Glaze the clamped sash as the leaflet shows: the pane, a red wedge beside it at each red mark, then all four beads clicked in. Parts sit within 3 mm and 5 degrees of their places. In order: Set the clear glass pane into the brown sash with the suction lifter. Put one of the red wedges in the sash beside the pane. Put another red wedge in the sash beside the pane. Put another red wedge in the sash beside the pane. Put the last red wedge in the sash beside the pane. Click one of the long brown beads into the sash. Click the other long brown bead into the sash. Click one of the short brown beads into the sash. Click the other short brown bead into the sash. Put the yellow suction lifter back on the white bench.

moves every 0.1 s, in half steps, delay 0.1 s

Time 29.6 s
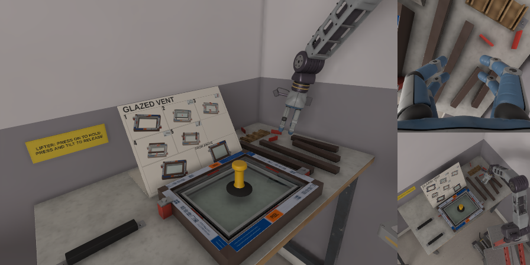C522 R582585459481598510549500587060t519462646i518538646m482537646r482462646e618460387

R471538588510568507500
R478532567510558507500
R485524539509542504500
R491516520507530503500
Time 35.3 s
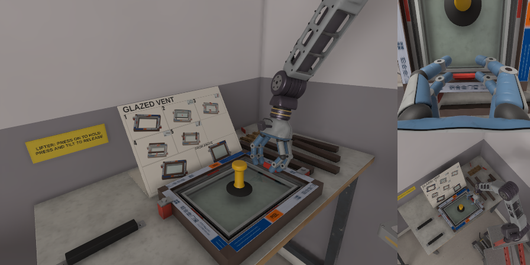C522 R548593401475595482440500580043t519470647i518530646m482531647r482469647e600456371

R507504505500502500500
R504504502r500510498
R502506501m500490498
R500506500
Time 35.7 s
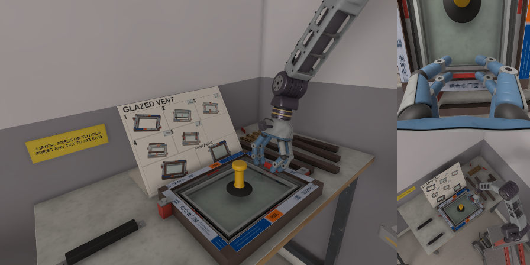C522 R549594402475595482441500580043t519470647i518530646m482531646r482469647e600457372

R500506500
R500508500
R500508500
R500508500
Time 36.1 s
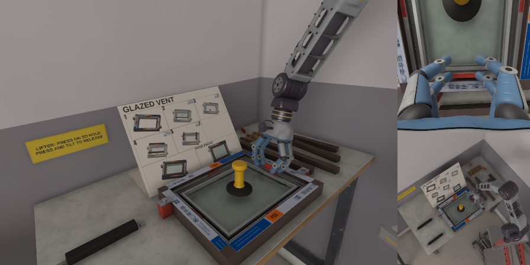C522 R549595402475595482441500581043t519470647i518530646m482531646r482469647e599457372

R500504500
Rr500511498
Rm500489499
hold
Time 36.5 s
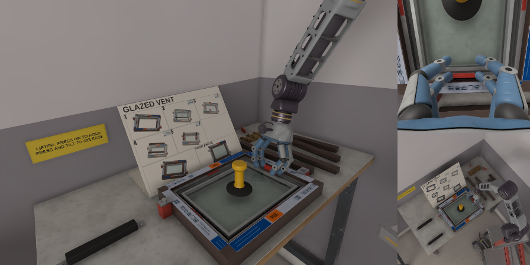C522 R549596402475595482441500581043t519470647i518530646m482531646r482469647e599458373

R500500500m500489498
hold
Rt500496500i500504501m500492498r500508498
Rt500493500i500507500m500496498r500504498
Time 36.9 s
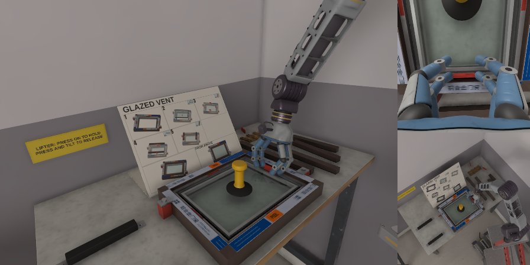C522 R549596402475595482441500581043t519470647i518530646m482531647r482469647e599458373

Rt500492500i500508500m500500498r500500498
Rm500501499r500499499
Rm500502499r500498500
Rm500502500r500497500
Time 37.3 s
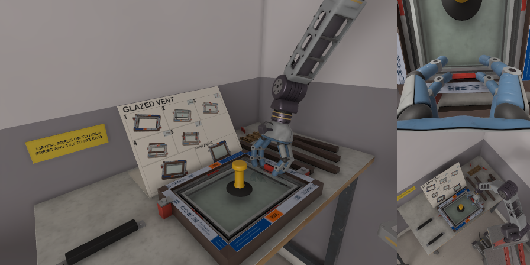C522 R549596402475595482441500581059t519462647i518537646m482532646r482468645e599458373

Ri500501500m500504500r500496500
Rm500505501r500495501
hold
R500498500
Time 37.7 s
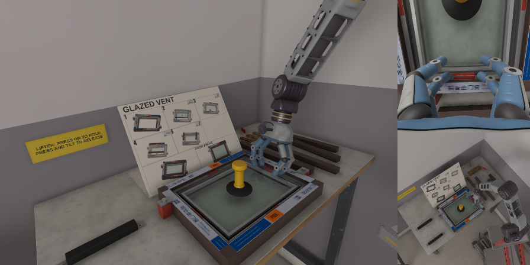C522 R549596402475595482441500581060t519462647i518538646m482537646r482463646e599458373

R500496500
hold
hold
hold
R502476516497504503500
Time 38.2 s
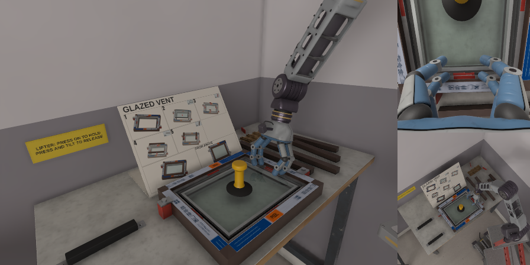C522 R549596402475595482441500581060t519462647i518538646m482538647r482462647e599458373

R506454537495508507500
R510452578493512510500
R511470611493516510500
R510484635493516512500
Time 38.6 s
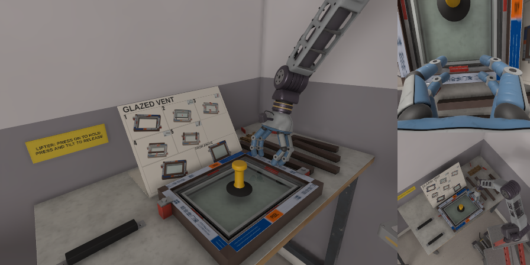C522 R550589410471594481445500583060t519462647i518538646m482538647r482462647e604456374

R505488637493514510500
R499496639493514510500
R493498638496514509500
R485502637496512509500
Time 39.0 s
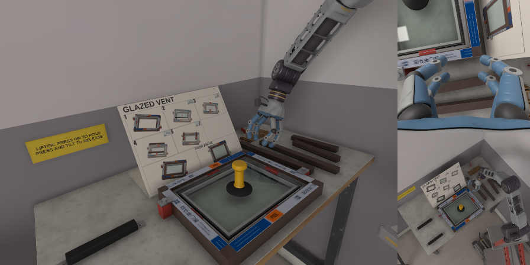C522 R550586437462590479454501589060t519462647i518538646m482538647r482462647e607465388

R475502635499510508500
R463508632499510508500
R449510624499508508500
R431516610499508506500
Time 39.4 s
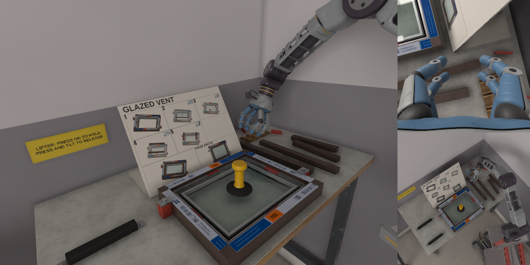C522 R546586465455587480460501592060t519462647i518538646m482538647r482462647e606482403

R418518589499506506500
R416520555500506504500
R423522528
R439520506501502503500
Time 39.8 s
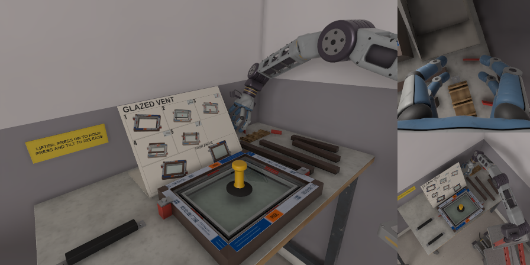C522 R531590483452585481464501593060t519462647i518538646m482538647r482462647e600508413

R458522502
R479514498
hold
hold
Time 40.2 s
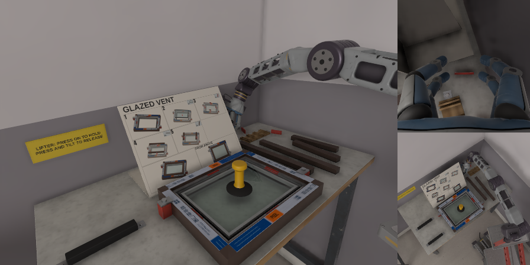C522 R522594484451585481465501594060t519462647i518538646m482538647r482462647e595518414

hold
hold
R498512499
R496526498
R496532498
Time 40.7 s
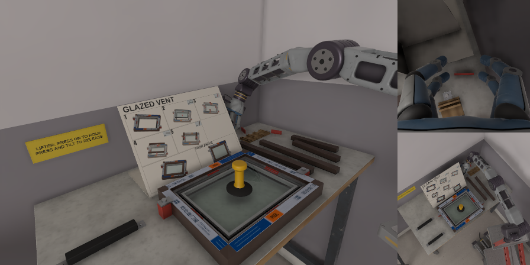C522 R522594484451585481465500594060t519462647i518538646m482538647r482462647e595518414

R498528499t500502500i500498500m500498500r500502500
R498524499t500505500i500495500m500495500r500505500
R500520500
R500512500t500505500i500495500m500495500r500505500
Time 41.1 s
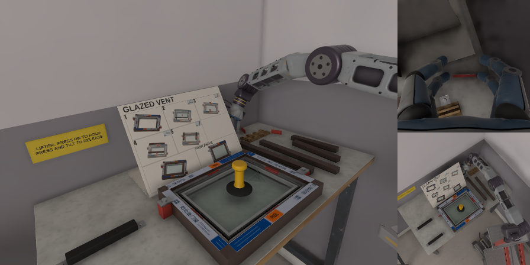C522 R521600483451585481465500594057t519464647i518537646m482536647r482464647e594521414

Rt500501500i500499500m500499500r500501500
Rt500509498i500488498m500487498r500513498
Rt500502500i500499500m500499500r500502500
Rt500504499i500495499m500494499r500506499
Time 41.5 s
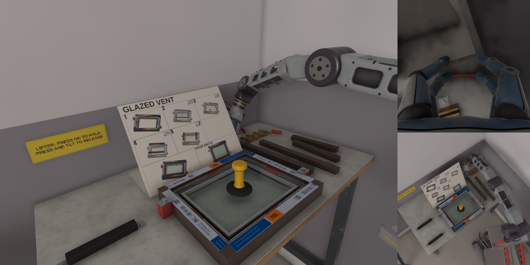C522 R521602483451585481465500594047t519469646i518531646m482532646r482468647e594522414

Rt500498501i500503501m500499500r500501500
Rm500498500r500502500
Ri500502501
Rm500497500
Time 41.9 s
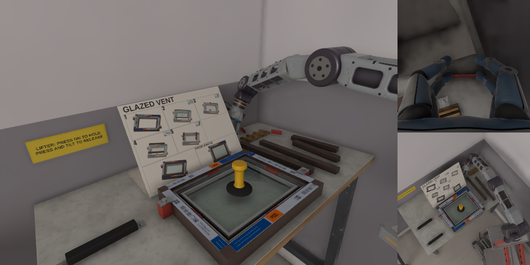C522 R521602483451585481465500594043t519470647i518530646m482532647r482468647e594522414

R500488500
R502466501m500496500r500503500
R507450503
R517448505m500496499r500504499
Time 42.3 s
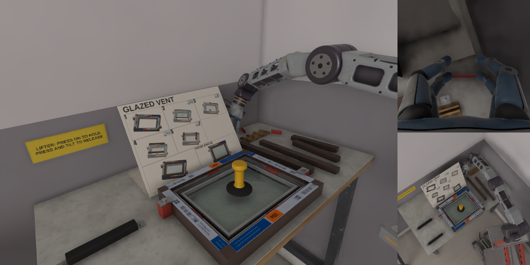C522 R521598483451585481465500594044t519470647i518530647m482531647r482468647e594520414

R525452507500498500500m500496499
R532452507r500505499
R537446509500496500500
R544434510500496500500m500495499r500505499
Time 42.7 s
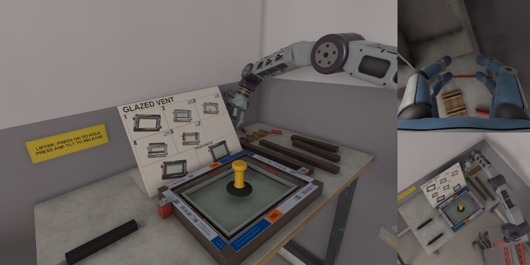C522 R527588485451585481464500593044t519470647i518530647m482531647r482468647e597513414

R555420508500494500500
R562406507500490500500r500506499
R568396503498488499500
R571390498498486499500
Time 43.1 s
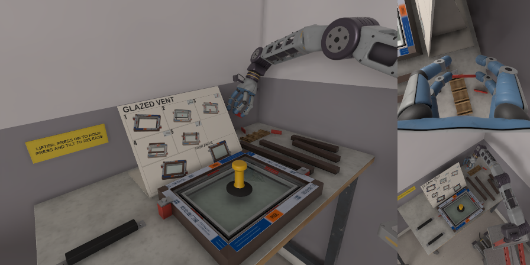C522 R538571487452585479459499591044t519470647i518530647m482531647r482469647e604504414

R568386488498482499500m500494499r500506499
R563386479500478500500r500507499
R554388464500476500500
R543388445500472500500
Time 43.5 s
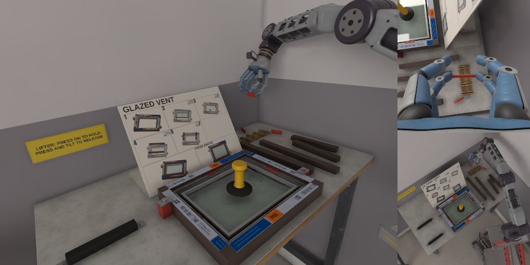C522 R552548484455585473448499585044t519470647i518530647m482531647r482469647e611494412

R522404423498466499500
R499426400498462499500m500493499
R474458387498460499500r500507499
R453486380498458499500
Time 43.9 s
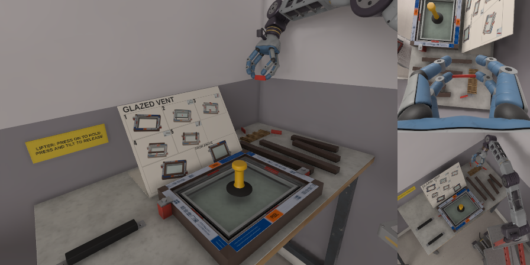C522 R555530467462585463429499571044t519470647i518530647m482531647r482469647e613479403

R441514383498458499500m500493498r500508498
R433532387498458499500
R430546394500458500500m500492498
R427556401500456500500
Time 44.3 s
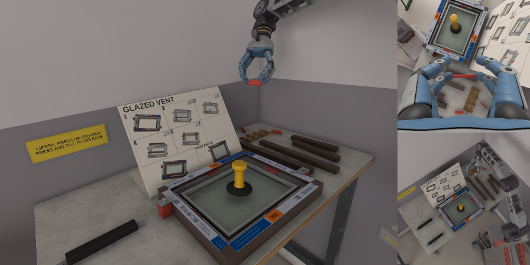C522 R544533443474585453412500548044t519470647i518530647m482531646r482469646e606468391

R427562406500456500500
R427570412498454499500r500508499
R430578416498454499500m500491499
R429584422500452500500
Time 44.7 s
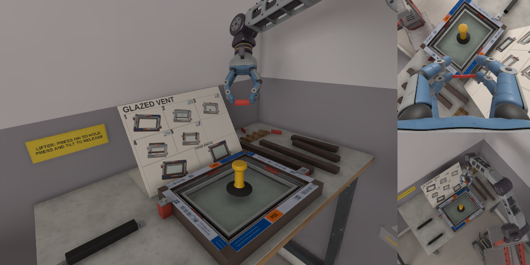C522 R530546424491585448402500518044t519470647i518530647m482531646r482469647e594470385

R432590425500452500500
R434596430500450500500r500509498
R442604438500448500500m500491498
R446608444500444500500
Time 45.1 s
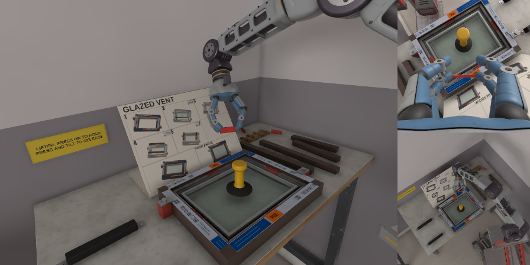C522 R517565409509585447401500483044t519470647i518530647m482531647r482469647e579480382

R457606458500446500500
R471598472500452500500m500490498
R483580484502462501500r500510498
R489560489502472501500
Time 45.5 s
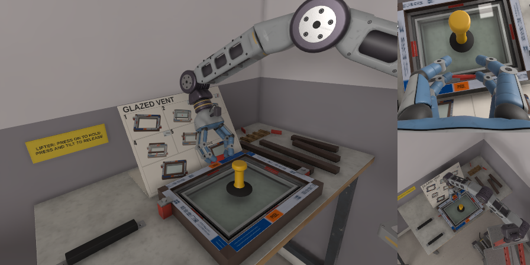C522 R510586402527584454414500449044t519470647i518530647m482531647r482469647e565496379

R494536493501482503500
hold
R500502500500498500500
hold
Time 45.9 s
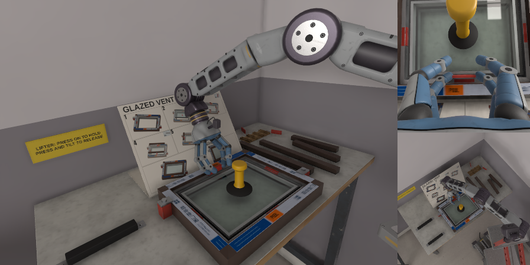C522 R509592400531585458420500440044t519470647i518530647m482531647r482469647e561502378

hold
R500500500m500489498
Rr500511498
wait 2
R497504503
R493506506500502500500
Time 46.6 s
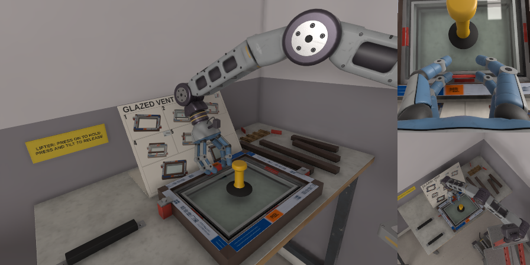C522 R509592400532585458420500440044t519470647i518530647m482531647r482469647e561502378

R493508506m500489497
hold
R499504502r500512498
R500506500
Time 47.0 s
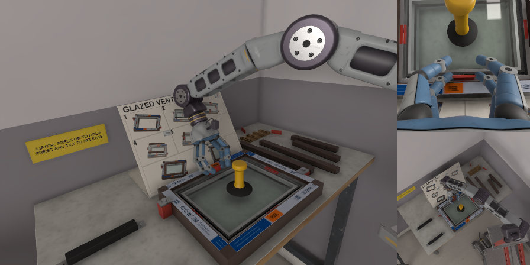C522 R508594401531585457419500441044t519470647i518530647m482530646r482469647e560504378

R500508500m500489498
R500508500
R500508500
R500508500m500488498r500512497
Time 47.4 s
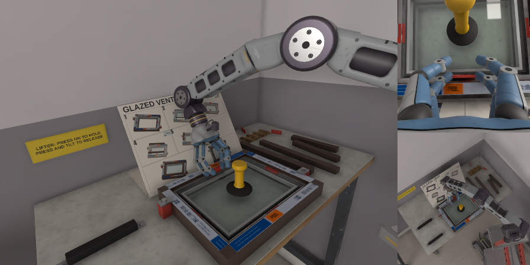C522 R508595401531585457419500441044t519470647i518530647m482531646r482469647e560505379

R500506500
hold
hold
Rt500498500i500501500m500489498r500511498
